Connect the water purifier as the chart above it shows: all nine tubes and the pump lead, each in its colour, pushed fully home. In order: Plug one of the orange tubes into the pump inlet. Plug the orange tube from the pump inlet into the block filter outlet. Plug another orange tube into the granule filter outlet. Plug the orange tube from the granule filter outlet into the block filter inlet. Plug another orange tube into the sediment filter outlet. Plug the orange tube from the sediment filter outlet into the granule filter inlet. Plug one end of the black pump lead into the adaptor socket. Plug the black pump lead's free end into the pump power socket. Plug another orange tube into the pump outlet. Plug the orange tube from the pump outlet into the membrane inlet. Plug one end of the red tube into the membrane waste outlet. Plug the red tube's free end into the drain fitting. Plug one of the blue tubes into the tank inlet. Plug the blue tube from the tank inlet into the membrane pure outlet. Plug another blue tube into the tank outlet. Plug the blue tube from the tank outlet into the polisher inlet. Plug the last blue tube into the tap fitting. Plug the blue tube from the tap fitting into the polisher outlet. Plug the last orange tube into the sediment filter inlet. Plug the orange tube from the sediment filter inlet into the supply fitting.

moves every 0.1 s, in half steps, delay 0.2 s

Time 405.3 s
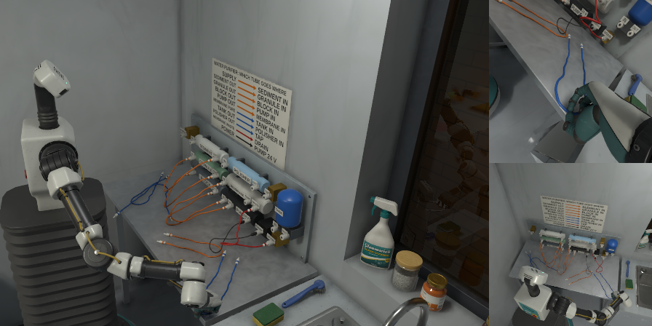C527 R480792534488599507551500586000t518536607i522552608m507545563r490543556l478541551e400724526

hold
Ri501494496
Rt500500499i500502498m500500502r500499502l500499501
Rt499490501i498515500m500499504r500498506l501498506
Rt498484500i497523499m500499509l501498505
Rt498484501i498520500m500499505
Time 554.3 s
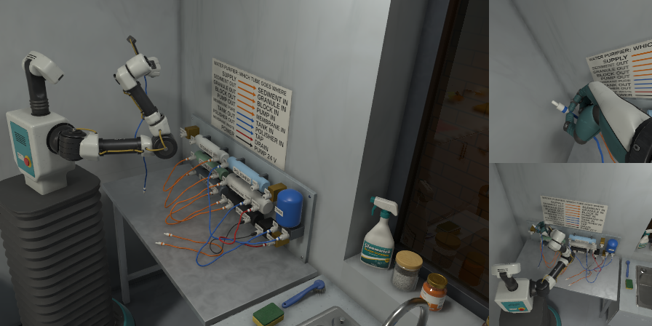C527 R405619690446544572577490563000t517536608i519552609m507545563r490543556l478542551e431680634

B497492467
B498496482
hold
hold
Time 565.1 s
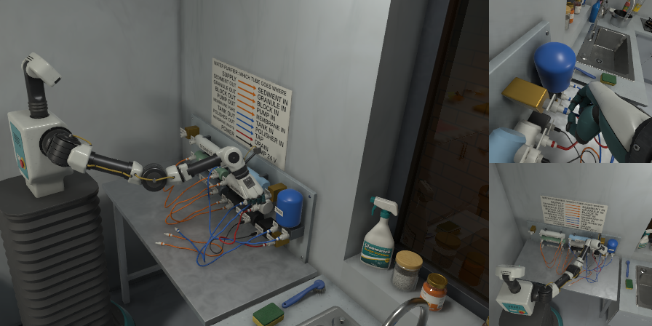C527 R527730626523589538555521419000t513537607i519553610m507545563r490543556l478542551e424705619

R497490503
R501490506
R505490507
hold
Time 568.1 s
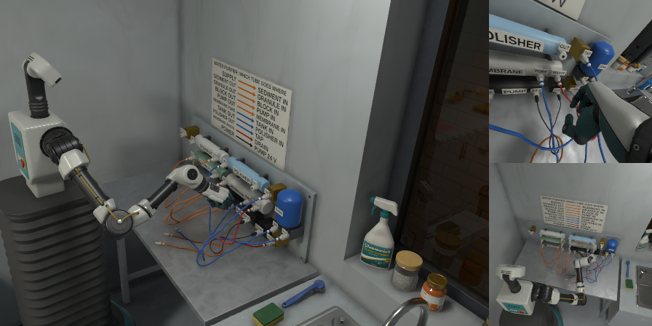C527 R487744631513597521599486505006t517532607i518562608m507544574r490540566l479539559e397727568

R416564531499444512500
R415568533507450514500
R417570533513458517500
R422568530517470518500
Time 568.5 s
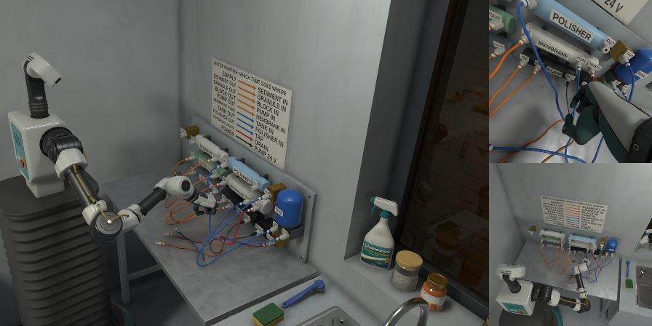C527 R469758637498598519589493546006t517532607i518562608m507544574r490540566l479539559e392722558

R427566527519482518500
R442556522517492518500
R457546517513500515500
R475532511508504512500
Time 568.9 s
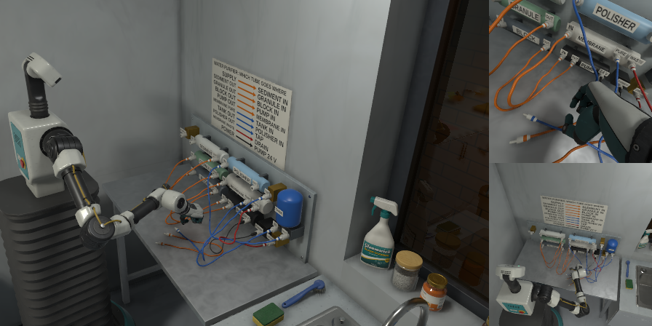C527 R453772643481594528579497561006t517532607i518562608m507544574r490540566l479539559e385727557

R486520507505504507500
R495508505
hold
hold
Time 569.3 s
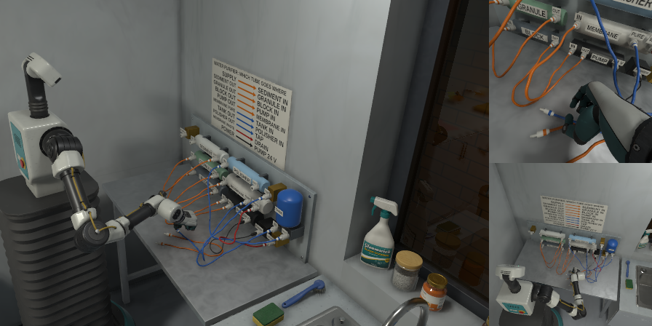C527 R448778645475591534580499560006t517532607i518562608m507544574r490540566l479539559e381731559

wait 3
R502498502
hold
R502498502500500502500
hold
hold
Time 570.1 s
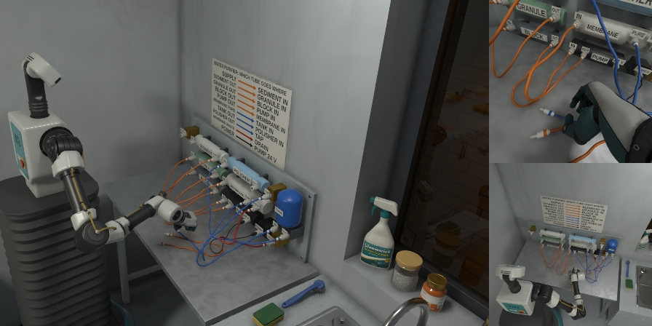C527 R448779645475591534580499560006t517532607i518562608m507544574r490540566l479539559e381732559

R492508510
R485518521
R481528531500502500500
R483534533
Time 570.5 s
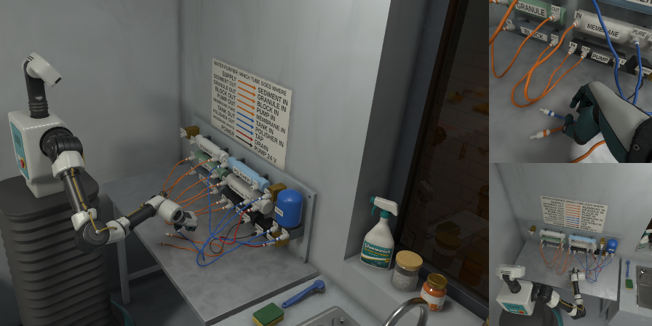C527 R447781647475590534580500560006t517532607i518562608m507544574r490540566l479539559e379735563

R484540527
R488540518
R494530509500502498500
R497522503
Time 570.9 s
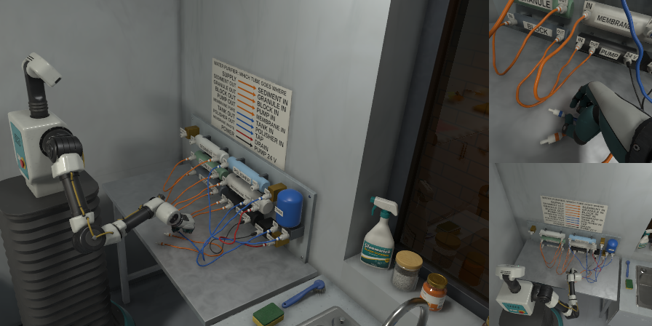C527 R444788652475590534581500559006t517532607i518562608m507544574r490540566l479539559e373744572

R498510502
hold
hold
hold
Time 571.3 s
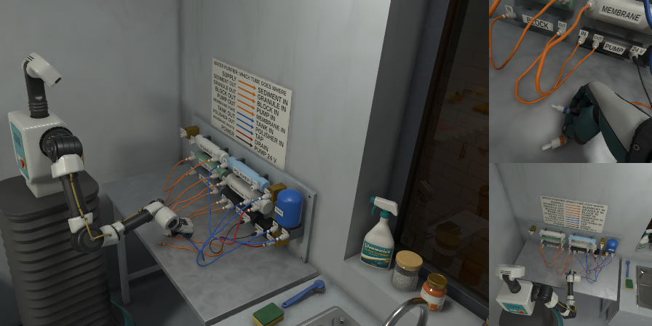C527 R444792653476591535581500558005t518533606i518562608m507544574r490540566l479539559e371746574

Rt500504500i500495500
hold
Ri501495500
Rt500502500i501495500
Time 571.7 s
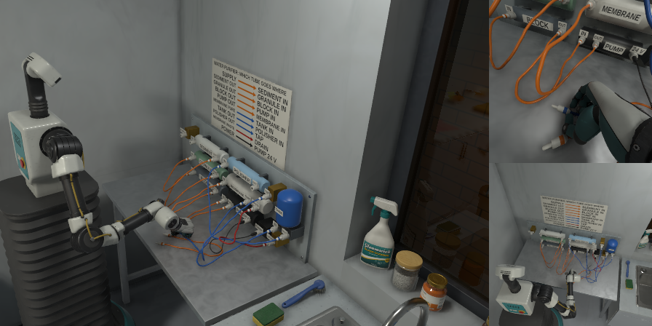C527 R443792653476591535581500558001t518535606i518558608m507544574r490540566l479539559e371746574

Rt500499499i500498499
Rt500504497i501494497m500500498r500500498l500500499
Rt501509495i502491494m500500497r500500497l501500497
Rt500506497i501494497m500500497
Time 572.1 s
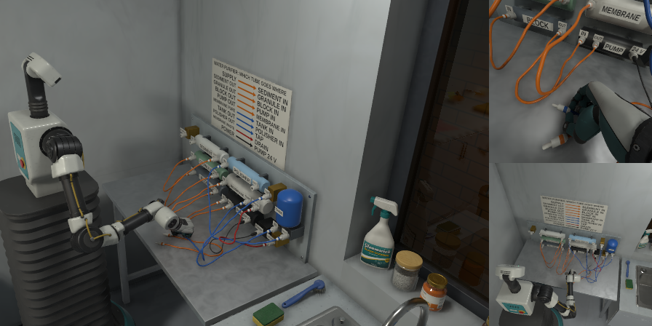C527 R444792653476591535581500558000t518535606i519556608m507544574r490540566l479539559e371746574

R500494502t500505498i500495498m500500497r500500497l501501497
R500488502m500500497r500500497
R500480502m500500497l500500498
R498474502i501495497m500500497r499500497l500500498
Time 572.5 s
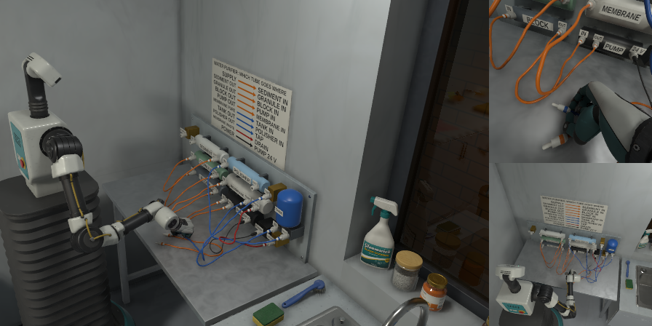C527 R444791653476591535581499558000t518535606i519555608m507544569r491540561l479540555e371745574

R498470502
R498468502m500500497r500501497l500501498
R500472502
R500480502m500500497l500501498
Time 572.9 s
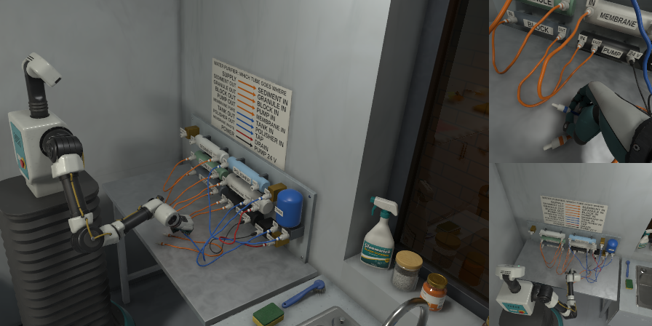C527 R443787653476591535581500558000t517535606i519555608m507544567r490540559l479540553e373744571

R500486502
Rm500501498r499501499l500501499
hold
hold
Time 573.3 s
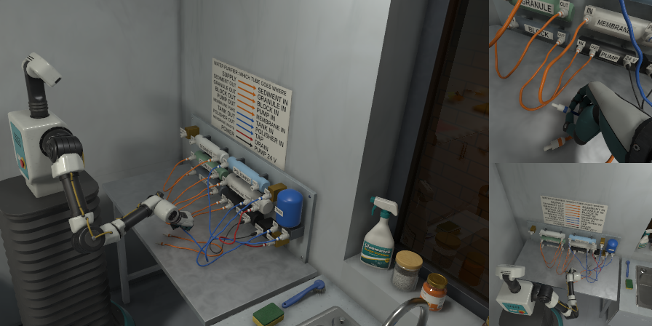C527 R443783653476591535581499558000t517535606i519555608m507545563r490542556l478542551e374743570

R500472502497496495500
R504444501494494489500
R511412496489492483500
R520392492486496481500
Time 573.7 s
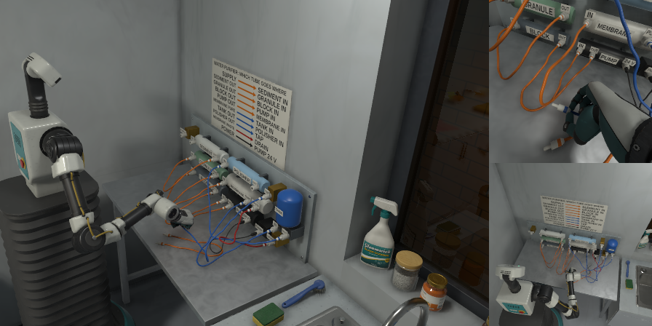C527 R444776653480593531579497561000t517535606i519555608m507545562r490542556l478542551e376741568

R534386487484504480500t501506497r500501499
R543388483483516482500t501507497i501494497
R556398477486530487500t501508496i501493496
R565406475493542492500t501509496i502492496
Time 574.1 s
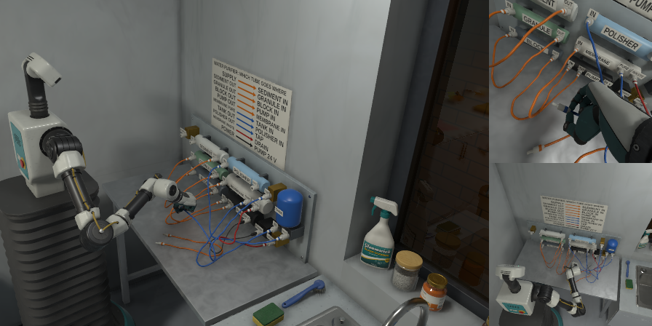C527 R451755649493597522581493558000t518536606i519554607m507545562r490543556l478542551e387730562

R571418475501554496500t501510495i502491495
R573432473508560502500t501511494i502490494
R569446474515562505500
R566456478519562508500
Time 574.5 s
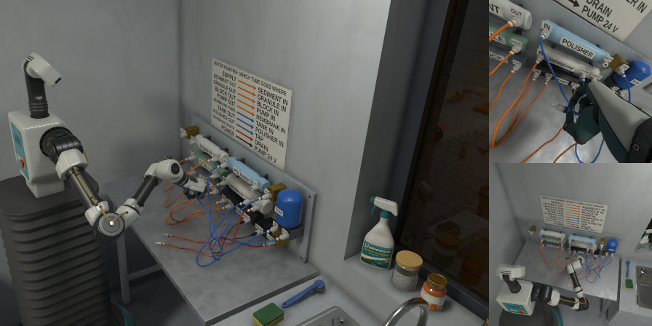C527 R469736642504597524598491518000t517537606i519554607m507545562r490543556l478542551e397727568

R563468481520560511500
R563474483522560513500
R560480487523558515500
R560484488523558517500
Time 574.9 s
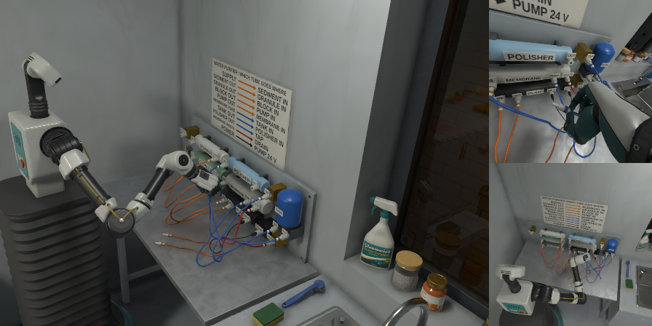C527 R482730639509593535598499479000t517537606i519554607m507545562r490543556l478542551e403729581

R557492490522558519500
R559498494524558522500
R557506502522554523500
R556512508521552527500
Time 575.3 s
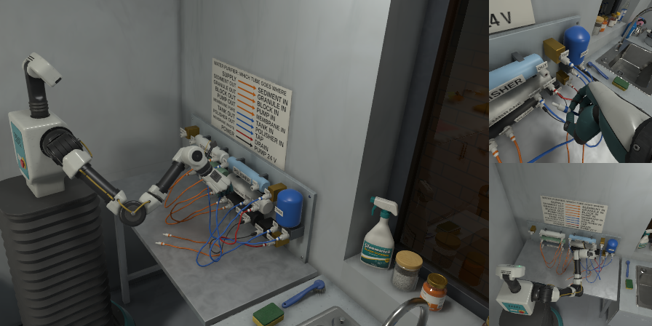C527 R495728637513587547579520441000t517537606i519554607m507545562r490543556l478542551e410728597

R541514511515540524500
R526512512510526519500
R516506512
R512500513t501508496i501493496
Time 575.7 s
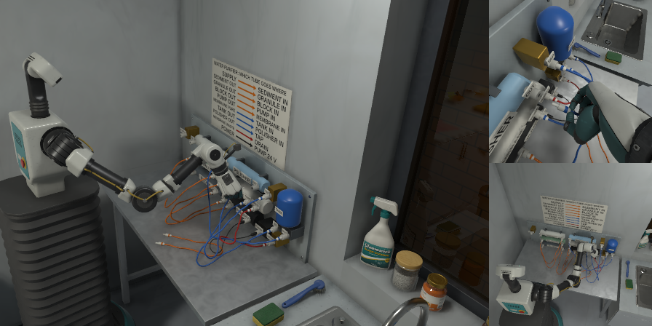C527 R505731639513584553553540425000t517537606i519554607m507545562r490543556l478542551e417720611

R508498510500500500500t501505498i501495498r500501500
R505496505
hold
R498496502
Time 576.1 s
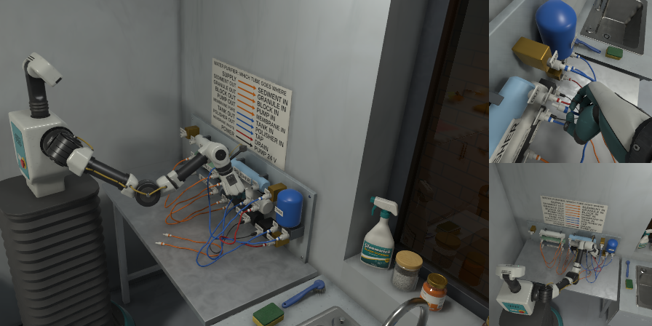C527 R508732641512583554552541425000t517536607i519554608m507545562r490543556l478542551e418718615

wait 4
R494496499
hold
hold
hold
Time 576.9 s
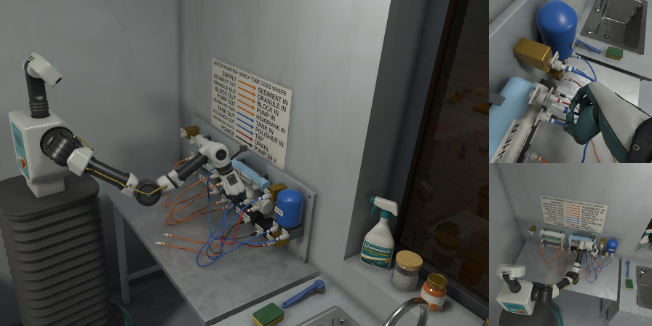C527 R508732641512583554552541425000t517536607i519554608m507545562r490543556l478542551e418718615

R505502503
R513508505
R514504509
R512496511
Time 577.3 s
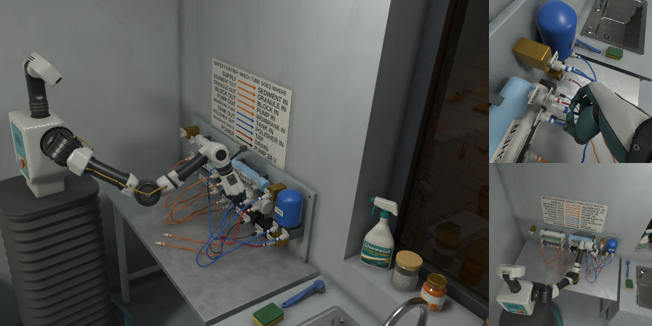C527 R509733641512583554552541425000t517536607i519554608m507545562r490543556l478542551e418717616

R508492510
R507492508
R505494505
R503494505
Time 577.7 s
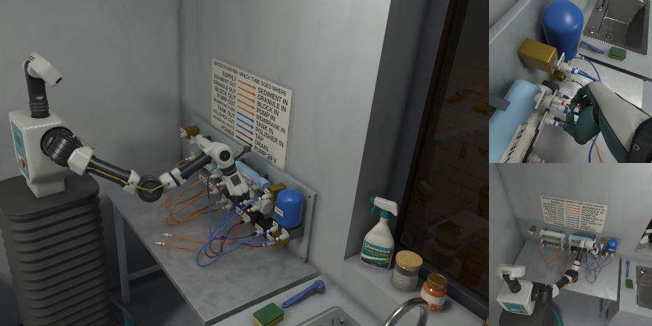C527 R512733643512583554552541425000t517536607i519554608m507545562r490543556l478542551e419714620

R503494505t502507497i501494497
Rt502508496i501492496
Rt502509495i501491495
Rt502510494
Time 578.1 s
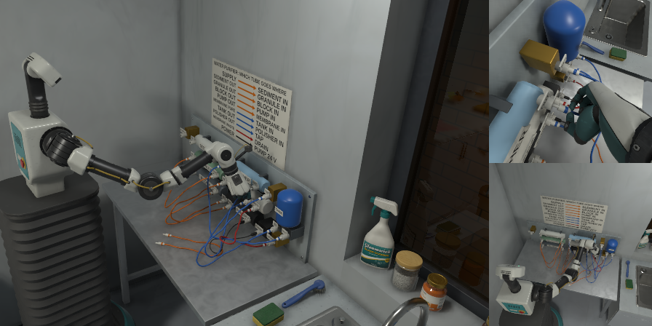C527 R513733643512584554551541425000t516536607i519554608m507545562r490543556l478542551e420713621

Rt502511494i502490494
Rt502512494i502489494
R501492504
R501490506500500498500
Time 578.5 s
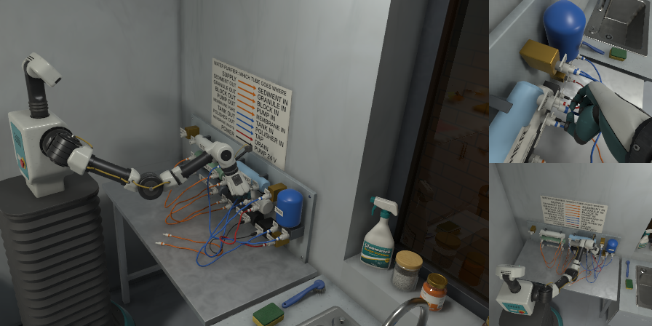C527 R513733643512584554551541425000t516537606i520554608m507545562r490543556l478542551e420714620

R502486511
R502482509
R503478507
R503478507
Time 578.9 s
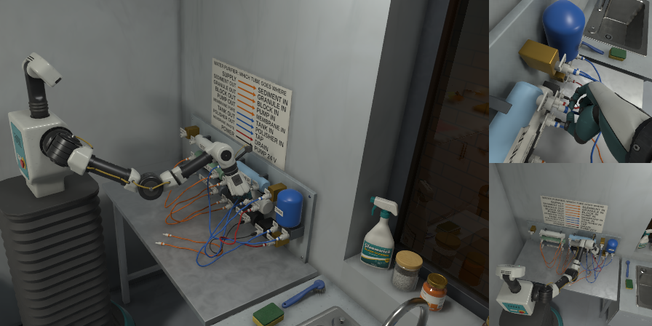C527 R513733643512584553551541424000t516538607i521555609m507545562r490543556l478542551e420713621

R502478509i500487492
R504482509
R505490507
R506492510
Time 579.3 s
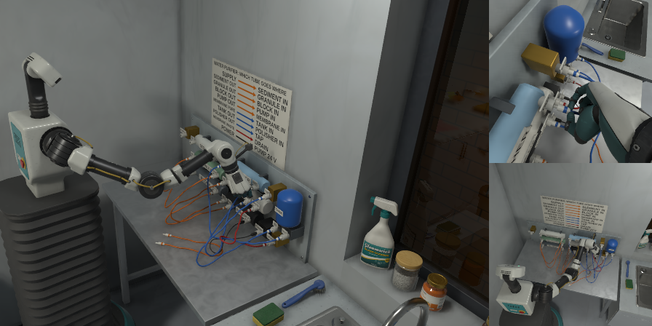C527 R513730643512584553551541424000t516538607i521555609m507545562r490543556l478542551e421712622

R507492514
R508488520
R509486523
R512484521
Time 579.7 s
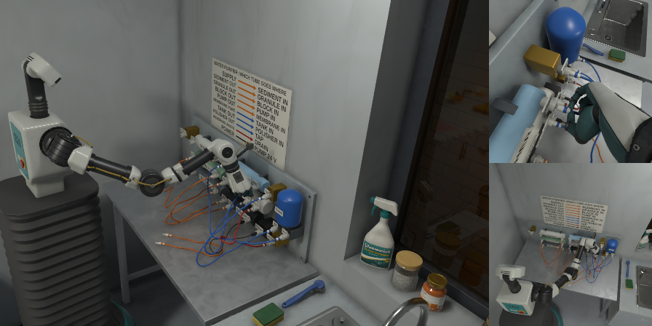C527 R514730644512584553551541424000t515538606i521555609m507545562r490543556l478542551e421710623

R513484517
R513484515
R516484512
R516488512
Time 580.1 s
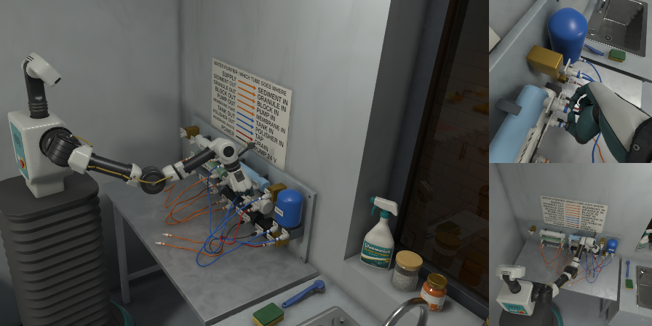C527 R515730645512584553550541424000t514538606i520555610m507545562r490543556l478542551e422708625

R516492512
R508492510
R501494506
R497494505
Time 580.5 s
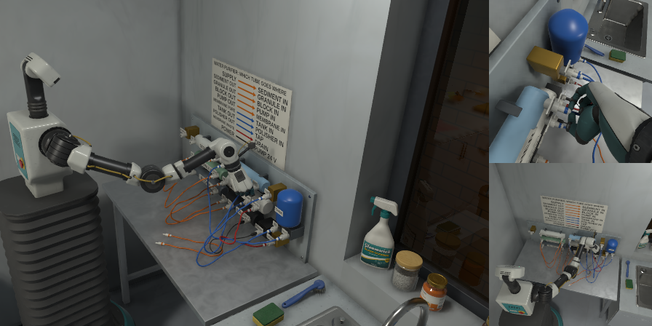C527 R515730644512584553551541424000t512537606i520555609m507545562r490543556l478542551e422708624

R495492505
R495492505
R497492505
R501492506
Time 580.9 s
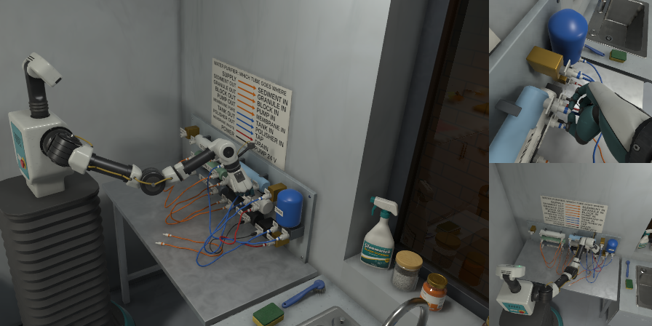C527 R515730644513584553551541424000t514537606i521555609m507545562r490543556l478542551e421710623

R504492509
R506492510
hold
hold
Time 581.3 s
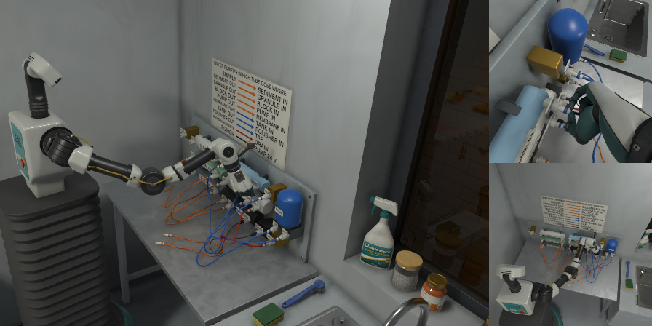C527 R515730644512584553551541424000t514537606i521555609m507545562r490543556l478542551e421709624

hold
Rt504508495i500491493m500499503r500499502l500499501
Rt504501499i499499497m500498507r500499504l501499502
Rt504496501i499506499m499500508r500496507l501498507
Rt505495501i499507499m499501507r500498507l500498505
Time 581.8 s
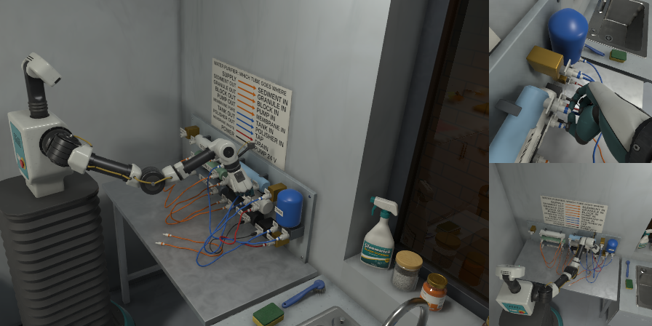C527 R515730645512584553551541424000t513537606i519555608m507544566r490542558l478541552e421709624

Ri499506500m500500505r500499505
Rt502498500i499503500r500500502l500500502
R494494499t500500499i499500500r500500502
R491490496i500499500m500500501l501500502
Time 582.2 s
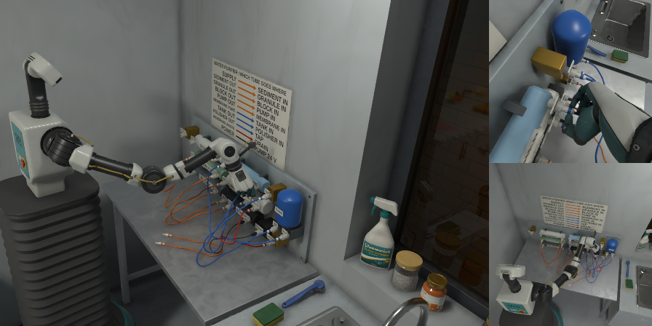C527 R516730646513583554552541425006t518532607i518563608m506543573r490540565l478539558e422709624

R484478488497498495500
R472462478492494490500t499500500
R448456466486482489500
R427460459481468492500
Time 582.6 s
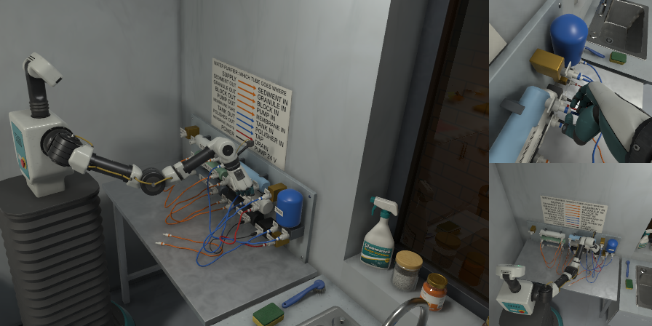C527 R514726643515584552554537425006t518532606i518562608m507543574r490540566l479539559e421712621

R426476463479454495500
R436492474480444500500
R447504482482440500500
R452508487482440498500
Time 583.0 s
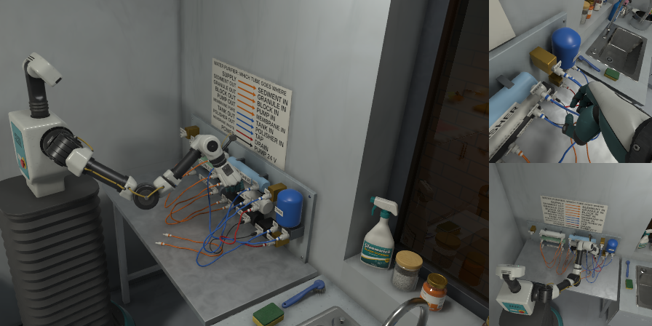C527 R499722635505591542577524440006t517532606i518562608m507543574r490540566l479539559e417720607

R453510490482442498500
R453512490480442498500
R455512490482442496500
R457514491482440496500
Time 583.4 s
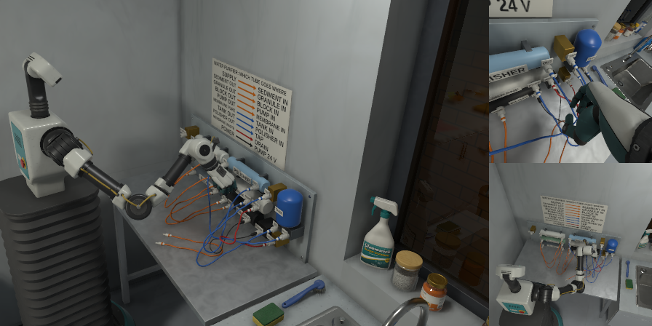C527 R489725632491596527596516475006t517532606i518562608m507543574r490540566l479539559e413722591

R459516493482440498500
R458520495484442500500
R458522495485442501500
R456522495485442503500
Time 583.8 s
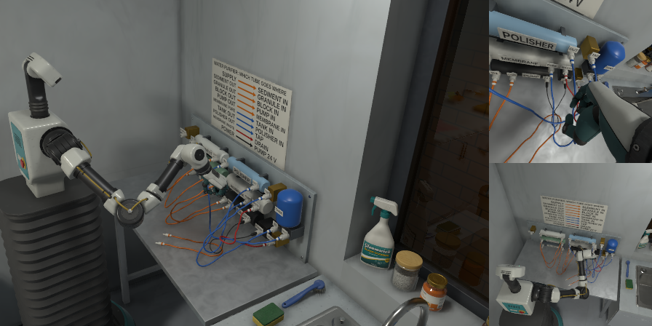C527 R479730629484599506597514522006t517532606i518562608m507543574r490540566l479539559e409719577

R454526494487442503500
R454528496489442506500
R454532496492440507500
R452536496494440509500
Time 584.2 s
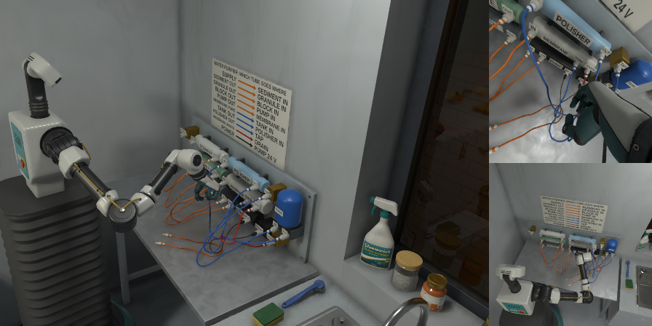C527 R471736627483598490581520555006t517532606i518562608m507543574r490540566l479539559e407712565

R450540495497442512500
R447544499503442513500
R445552498509442514500
R441560497517444518500
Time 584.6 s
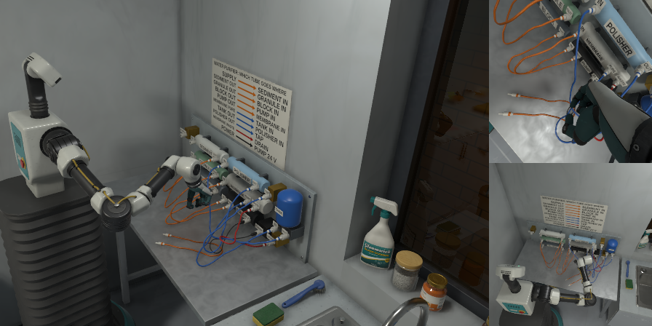C527 R460745626482596480548526584006t517532606i518562608m507543574r490540566l479539559e404704556

R439572499524452522500
R439582499530464523500
R449586501530482523500
R458584503528498522500
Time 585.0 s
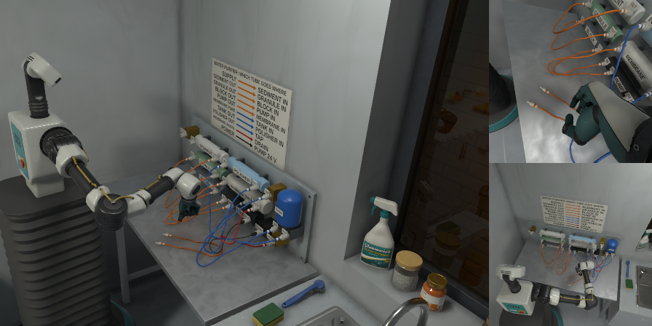C527 R447760625474596488512515598006t517532606i518562608m507543574r490540566l479539559e401703553

R474570507520510519500
R488552508514516513500
R496534507508514510500
R499516504503508505500
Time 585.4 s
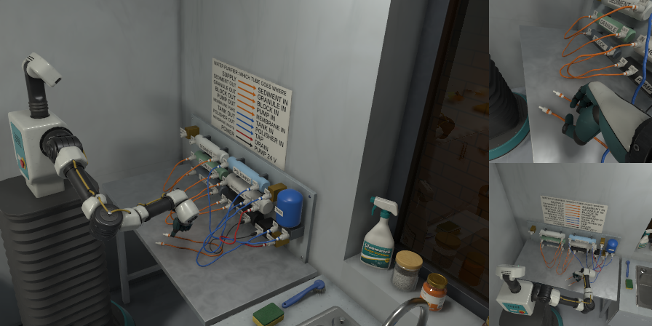C527 R441776627460592505515501599006t517532606i518562608m507543574r490540566l479539559e396714554

R502506502
hold
hold
R498496502
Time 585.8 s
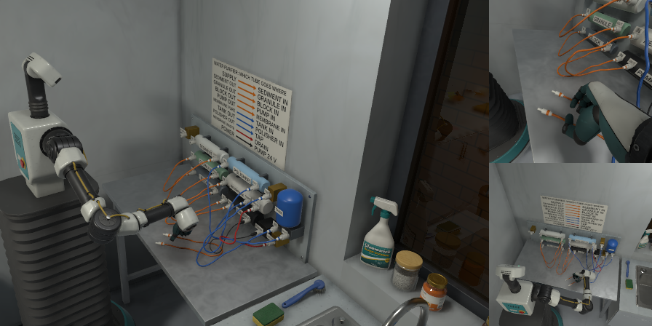C527 R441779627459591508518500598006t517532606i518562608m507543574r490540566l479539559e395717555

R496498501
R485506503
R474516507
R465526509
R461534508500498500500
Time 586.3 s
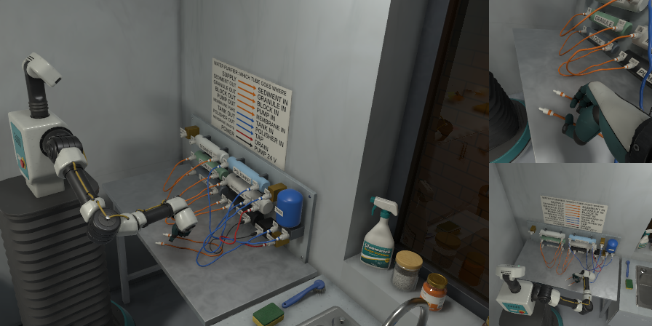C527 R438781628459591508518500598006t517532606i518562608m507543574r490540566l479539559e393717555

R468538507
R476540507
R487532505
R493522503
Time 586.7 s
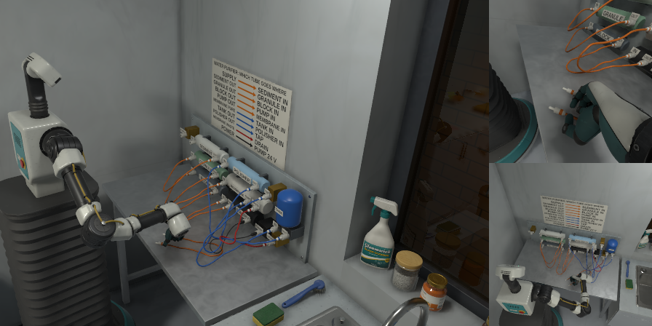C527 R431789629459591508518500598006t517532606i518562608m507543574r490540566l479539559e388724556

hold
hold
R500498502
R500498502
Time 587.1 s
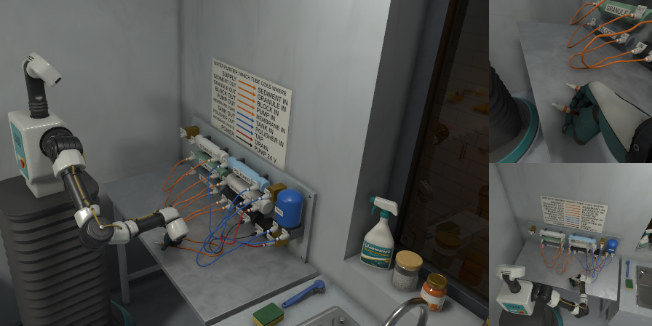C527 R431792629459591508517500598006t517532606i518562608m507543574r490540566l479539559e387726557

Rt500505500i500495500
hold
Ri501495500
Ri501495500
Ri501495500
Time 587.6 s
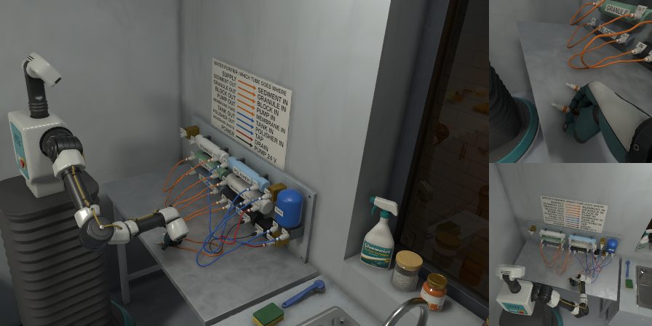C527 R431792629459591508517500598000t518537606i518557608m507543574r490540566l479539559e386726557

Rt500500499i500497498r500500499
Rt501506497i501493496m500500497r500500497l500500498
Rt501510495i502490494
R498496502t500506497i501494497m500500497r500500497l501500497
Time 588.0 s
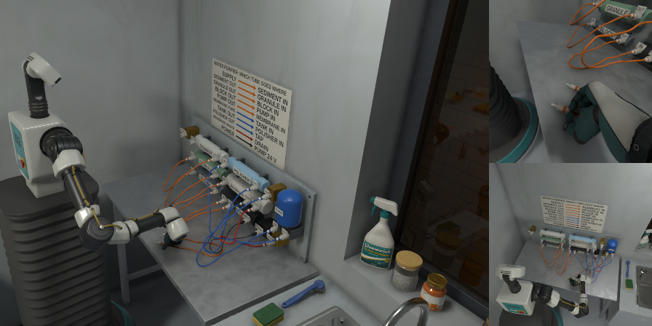C527 R431792629459591508517500598000t518536606i519554608m507544573r490540564l479539558e387726557

R498490502t500504498m500500497r500500497
R500484502m500500497r500500497l501501498
R500476502m500500497r500500497l500500498
R500472502t501505498m500500497r500500497l500500498
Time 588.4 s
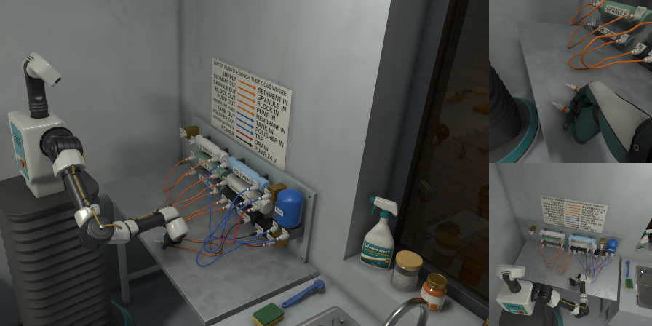C527 R431790629459591508517500598000t517536606i519554608m507544569r490540561l479540555e387725556

R500470500m500500497l500500498
R498470502m500500497r500501498l500501498
R498476502m500500497r500501498l500501498
R498484502m500501498
